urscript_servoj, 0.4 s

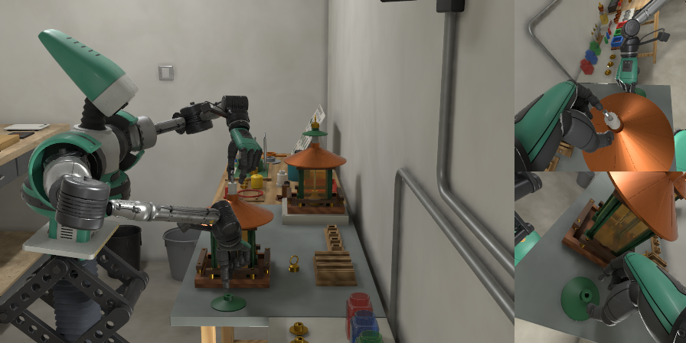R joints 106 71 -113 110 120 -53 -62, 432 -209 66, 0 0 -100, 8 100 0, 28, tips 15 17 124, 15 76 125, 7 44 75, -10 41 66, -22 39 60. L joints 106 43 -79 108 105 -64 16, 442 -6 280, -20 -16 -97, -57 82 -1, 25, tips 15 -19 125, 16 -75 126, 7 -43 74, -10 -40 66, -22 -40 58. Torso joints 226. Base. Camera 573 -1692 700, -4 97 -23, 100 4 -1
servoj([1.8561, 1.2439, -1.9646, 1.9210, 2.1013, -0.9205, -1.0788]) # right
rq_move(182) # right
set_thumb([0.015, 0.017, 0.124]) # right
set_index([0.015, 0.076, 0.125]) # right
set_middle([0.007, 0.044, 0.075]) # right
set_ring([-0.010, 0.041, 0.066]) # right
set_little([-0.022, 0.039, 0.060]) # right
servoj([1.8537, 0.7529, -1.3751, 1.8911, 1.8381, -1.1141, 0.2860]) # left
rq_move(189) # left
set_thumb([0.015, -0.019, 0.125]) # left
set_index([0.016, -0.075, 0.126]) # left
set_middle([0.007, -0.043, 0.074]) # left
set_ring([-0.010, -0.040, 0.066]) # left
set_little([-0.022, -0.040, 0.058]) # left
set_torso([0.226])
set_base([0.000, 0.000, 0.0000])

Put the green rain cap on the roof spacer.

servoj([1.8565, 1.2443, -1.9647, 1.9222, 2.1007, -0.9203, -1.0777]) # right
set_thumb([0.015, 0.018, 0.124]) # right
set_index([0.015, 0.075, 0.125]) # right
set_little([-0.021, 0.039, 0.060]) # right
servoj([1.8432, 0.8752, -1.3252, 1.8645, 1.9062, -1.1998, -0.0451]) # left
set_ring([-0.010, -0.041, 0.066]) # left
set_little([-0.021, -0.040, 0.059]) # left
set_base([0.000, 0.000, 0.0001])
